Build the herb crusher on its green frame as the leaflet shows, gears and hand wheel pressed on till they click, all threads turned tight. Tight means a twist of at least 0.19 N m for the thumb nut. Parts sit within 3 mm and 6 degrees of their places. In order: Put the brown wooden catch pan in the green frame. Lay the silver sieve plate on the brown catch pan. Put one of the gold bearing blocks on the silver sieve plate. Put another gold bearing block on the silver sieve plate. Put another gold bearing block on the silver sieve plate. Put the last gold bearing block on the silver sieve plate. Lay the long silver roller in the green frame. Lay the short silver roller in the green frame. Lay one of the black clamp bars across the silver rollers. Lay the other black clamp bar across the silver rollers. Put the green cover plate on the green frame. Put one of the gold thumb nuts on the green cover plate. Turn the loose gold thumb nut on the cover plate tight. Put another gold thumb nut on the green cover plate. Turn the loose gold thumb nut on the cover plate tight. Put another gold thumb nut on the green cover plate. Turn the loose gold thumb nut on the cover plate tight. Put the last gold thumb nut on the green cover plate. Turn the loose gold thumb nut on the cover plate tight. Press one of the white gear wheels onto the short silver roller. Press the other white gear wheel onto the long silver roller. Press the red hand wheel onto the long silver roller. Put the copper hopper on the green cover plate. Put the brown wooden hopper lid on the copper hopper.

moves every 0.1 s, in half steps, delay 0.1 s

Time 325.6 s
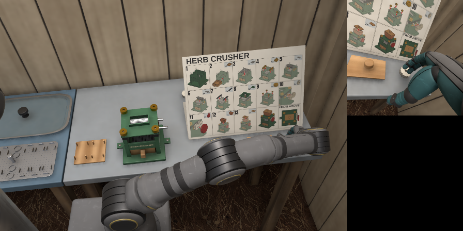C548 R585720417476596512544500590063t513502605i518577606m503577605e521649355

B537471500
B526480500
R496496499500500500500 B513490500
hold
hold
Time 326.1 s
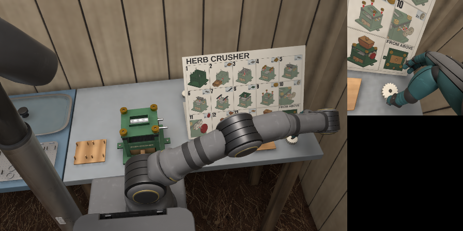C548 R594720428475596512544500590063t513502605i518577606m503577605e529649367

hold
hold
hold
hold
R497526503t500505500i500497500m500495500
R497550503
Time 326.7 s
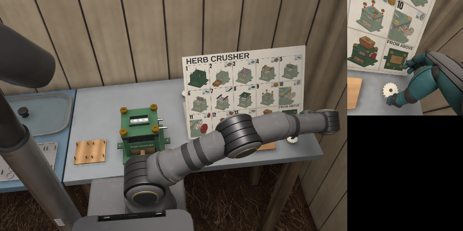C548 R594720428475596512544500590062t513502605i518577606m503576605e530649367

R495570504
R497568503t500504500i500498500m500495500
R499558502t500504500i500497500m500495500
R499544502t500504500m500495500
R499526502t500504500m500495500
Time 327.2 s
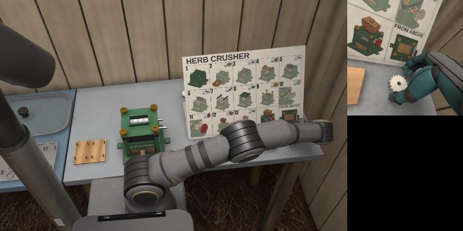C548 R593733428475596512544500590049t513509605i518572606m503568605e532655367

Rt500504500i500497500m500495500
Rt500504500m500495500
R500500500t500504500i500497500m500495500
Rt500504500i500496500m500495500
Rt500504500m500495500
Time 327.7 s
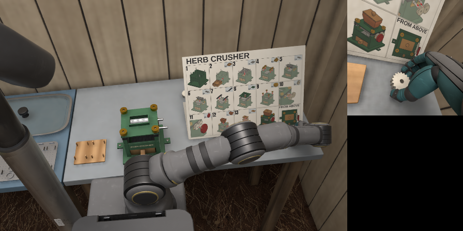C548 R593735429475596512544500590038t513514605i518569606m503561605e533656367

Rt500504500i500495500m500495500
Rt500504500i500494500m500495500
Rt500499500i500494500m501500500
Ri500493500
R492480502498502501500i500493499m500500499
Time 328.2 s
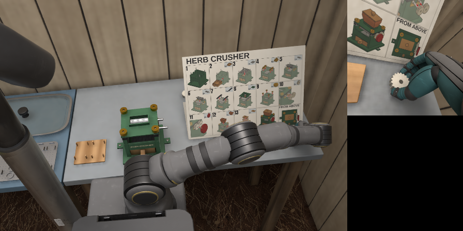C548 R593735428475596512544500590032t513515605i518560606m504559606e533656367

R484444503494504502500i500493500
R459410509483512507500t500503500i500498500
R422396511467524514500t500511498i499495498m500497499
R386406516453536523500t501519496i499491497m500495499
R360424520444544530500t502522495i499487496m500494499
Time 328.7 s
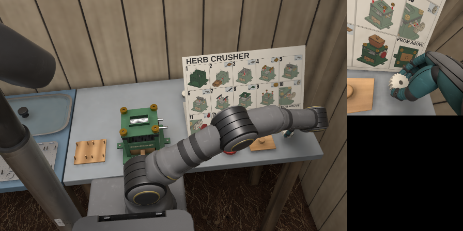C548 R583720430470595501553516583029t513516604i518557605m503557605e522640372

R347444520442548537500t502520495m500494498
R341462520443550545500i499486496m501493498
R338476518444550551500m501492497
R338486516446550556500
R335494515452550561500
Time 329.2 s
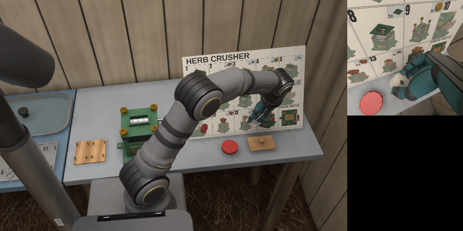C548 R550711433439578483564560548027t513518604i517556605m503557605e506629382

R335500513457550564500
R335504513464550567500
R334508511469550570500
R332514512476548572500
R331516510482548572500
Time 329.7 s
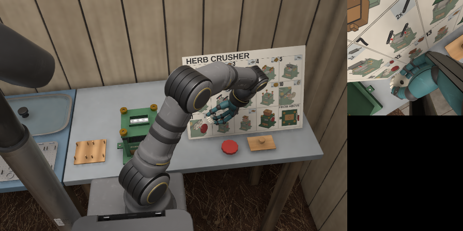C548 R515711436408538495537592510027t513518604i517556605m503557605e502628385

R341518507488544569500e502498493
R359516506493540559500e504498493
R394512503496530543500
R438508502
hold
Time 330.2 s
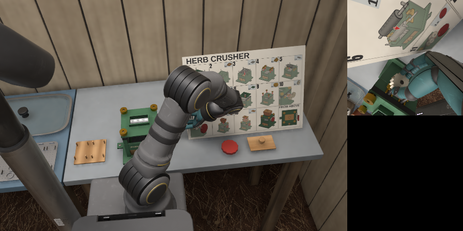C548 R488713438402502519502600500027t513518604i517556605m503557605e501627384

hold
hold
Rt500519495i500487496
hold
hold
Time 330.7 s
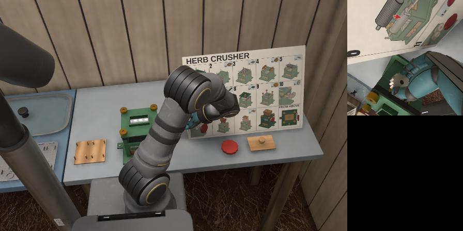C548 R488713438402501519501600500026t513518604i518556605m503557605e502627384

R501500502
hold
hold
R496500501501492502500t501525493i499483495m500490497
R494500502501484502500t501526491i499483494m500490496
R492500502501480502500t502527491
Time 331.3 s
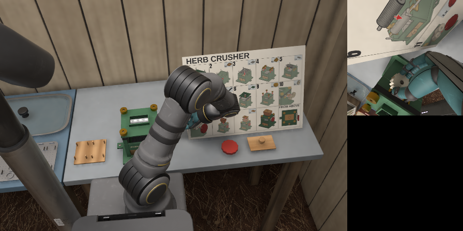C548 R487713438401500516501600500026t512518604i519555605m503557605e502628385

R492500502500480500500
hold
hold
hold
R500500500
